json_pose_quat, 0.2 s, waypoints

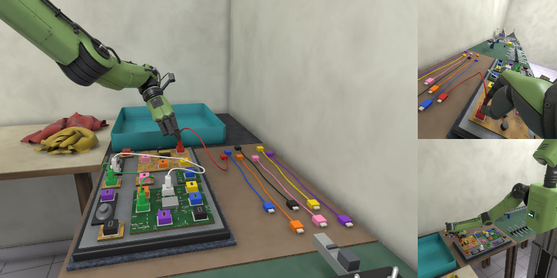R 350 -572 89, 1 -37 -93, -100 -7 2, 0, tips 15 35 124, 16 57 125, 6 44 74, -10 40 66. Base. Camera -485 -531 359, 93 -16 -32, -17 -99 -1
{"arm": {"position": [0.350, -0.572, 0.089], "rotation": [0.133, 0.720, -0.668, 0.130], "gripper": 0.000, "thumb": [0.015, 0.035, 0.124], "index": [0.016, 0.057, 0.125], "middle": [0.006, 0.044, 0.074], "ring": [-0.010, 0.040, 0.066]}, "base": [0.000, 0.000, 0.000]}

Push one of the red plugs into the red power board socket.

{"arm": {"position": [0.351, -0.571, 0.083], "rotation": [0.130, 0.721, -0.669, 0.127], "thumb": [0.017, 0.050, 0.118], "index": [0.019, 0.042, 0.119], "middle": [0.006, 0.044, 0.072], "ring": [-0.010, 0.040, 0.064]}}
